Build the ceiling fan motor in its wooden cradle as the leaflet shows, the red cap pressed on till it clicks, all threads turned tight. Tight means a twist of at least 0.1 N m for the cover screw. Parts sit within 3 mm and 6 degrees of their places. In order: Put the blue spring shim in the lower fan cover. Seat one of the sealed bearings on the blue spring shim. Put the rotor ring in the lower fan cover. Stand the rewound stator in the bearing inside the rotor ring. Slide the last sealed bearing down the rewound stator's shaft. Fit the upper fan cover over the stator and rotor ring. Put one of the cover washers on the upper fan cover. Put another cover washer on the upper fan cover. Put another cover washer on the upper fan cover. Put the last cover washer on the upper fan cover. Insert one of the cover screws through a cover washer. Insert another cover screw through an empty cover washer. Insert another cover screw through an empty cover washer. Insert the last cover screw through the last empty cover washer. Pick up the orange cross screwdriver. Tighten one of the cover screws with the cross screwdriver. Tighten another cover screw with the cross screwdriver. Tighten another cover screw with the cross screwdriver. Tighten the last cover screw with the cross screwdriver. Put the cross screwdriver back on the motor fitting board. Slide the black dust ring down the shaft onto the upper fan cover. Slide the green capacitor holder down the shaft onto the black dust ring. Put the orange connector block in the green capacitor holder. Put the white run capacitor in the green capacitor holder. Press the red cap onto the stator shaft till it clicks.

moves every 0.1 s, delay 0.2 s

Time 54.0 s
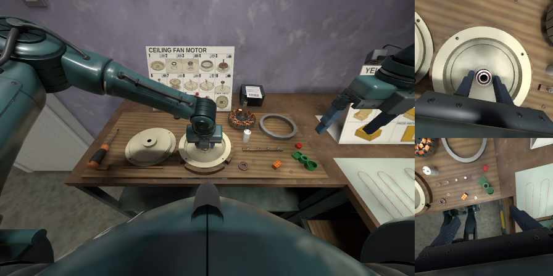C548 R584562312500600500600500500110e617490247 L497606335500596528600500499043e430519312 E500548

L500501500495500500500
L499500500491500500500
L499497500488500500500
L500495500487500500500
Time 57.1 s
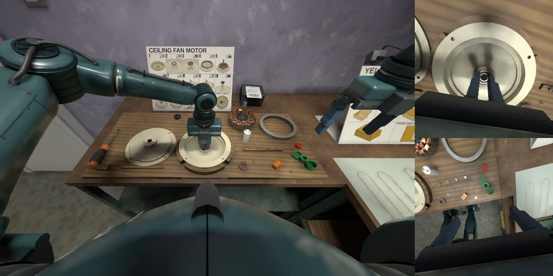C548 R584562312500600500600500500110e617490247 L497606335500600500600500499018e430525313 E500548

L461469489e460478484
L453479488
L449483486
L448484485
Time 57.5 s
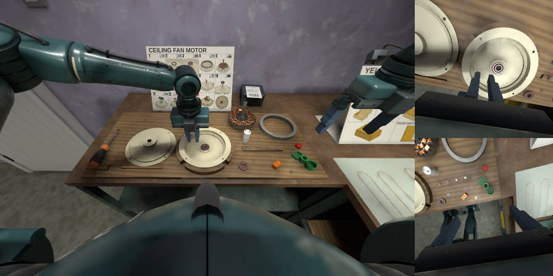C548 R584562312500600500600500500110e617490247 L484593332500600501600500499018e419518309 E500548

L448484486e455494469
L449485486e458496466
L449484486499499501500e459500463
L448485486e461504460
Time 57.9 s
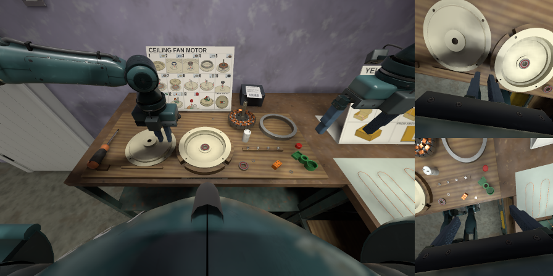C548 R584562312500600500600500500110e617490247 L462586326501600501600499499018e398514297 E500548

L448484486e464507458
L450485486e467510457
L455486488
L461488490
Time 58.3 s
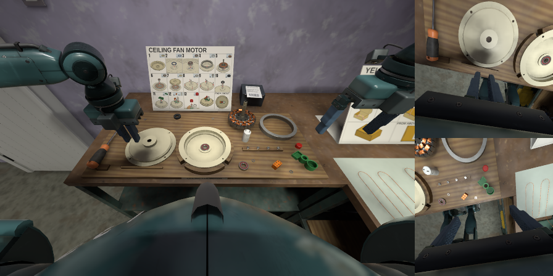C548 R584562312500600500600500500110e617490247 L440579320501600501600499500018e380516279 E500548

L470491493
L480495495
L491497498
hold
